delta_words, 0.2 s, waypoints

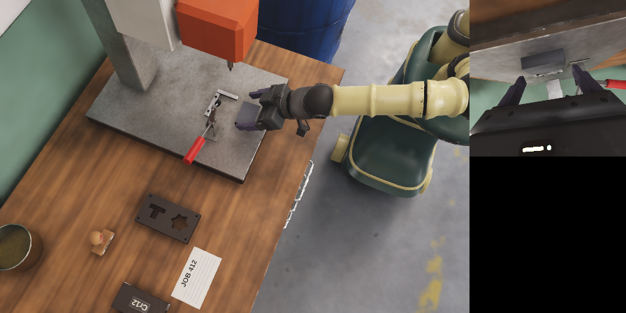R 30 883 515, -71 65 27, -35 0 -94, 92. Camera 961, -1 92 40, 100 1 0

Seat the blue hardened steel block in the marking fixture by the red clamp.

R right 1 down 12 tipaway 0
